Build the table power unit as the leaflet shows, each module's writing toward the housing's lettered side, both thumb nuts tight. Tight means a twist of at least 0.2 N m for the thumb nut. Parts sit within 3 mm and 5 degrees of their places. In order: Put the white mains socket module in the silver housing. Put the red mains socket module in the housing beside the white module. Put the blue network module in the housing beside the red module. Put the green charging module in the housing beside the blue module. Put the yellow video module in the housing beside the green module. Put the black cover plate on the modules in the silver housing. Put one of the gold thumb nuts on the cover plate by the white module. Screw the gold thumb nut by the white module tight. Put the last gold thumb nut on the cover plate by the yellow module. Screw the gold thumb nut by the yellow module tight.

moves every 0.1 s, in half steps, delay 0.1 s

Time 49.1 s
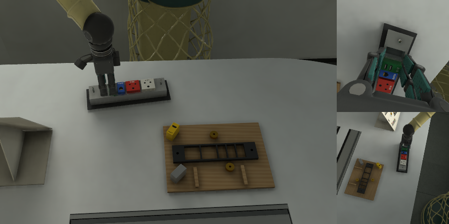C552 R456726453500600500484500599044e381604523

R501510502
R503508500
hold
hold
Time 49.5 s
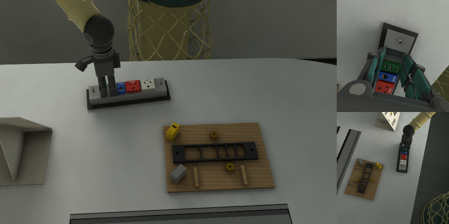C552 R456728453500600500484500599044e382604522

R501500502500502500525
hold
hold
hold
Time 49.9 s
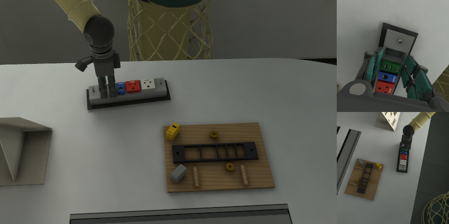C552 R456728453500600500485500599062e382604522

hold
R500490500498498501500
R502478499498496501500
R509460495496482501500
